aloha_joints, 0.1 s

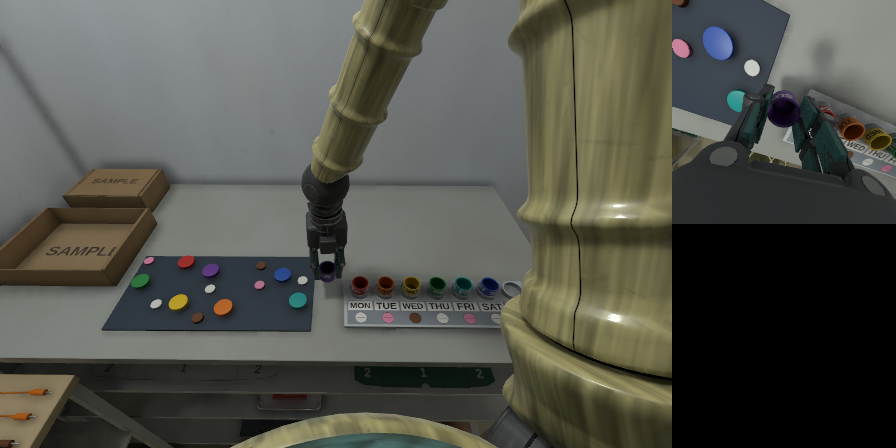R joints 150 8 7 132 -29 -21 48, 549 -204 94, 0 0 -100, -32 -95 -1, 36. Torso joints 634. Base. Head -24 42. Camera 126 -35 639, 67 -31 -67, -41 -91 0
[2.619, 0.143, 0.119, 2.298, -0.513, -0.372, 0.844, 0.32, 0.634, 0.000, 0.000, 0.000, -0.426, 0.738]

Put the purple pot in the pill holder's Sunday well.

[2.652, 0.192, 0.027, 2.348, -0.569, -0.349, 0.804, 0.25, 0.635, 0.000, 0.000, 0.000, -0.423, 0.738]
